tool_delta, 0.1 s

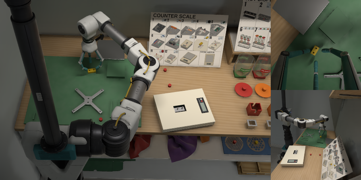R -180 1318 1113, 0 100 0, 21 0 -98, 50, tips 0 -32 199, 27 16 200, -27 16 199. Base. Camera 2161, 4 81 59, 100 -5 0

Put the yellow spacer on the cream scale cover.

R501502519500501499501t500500500i500500500m500500500 B500500500
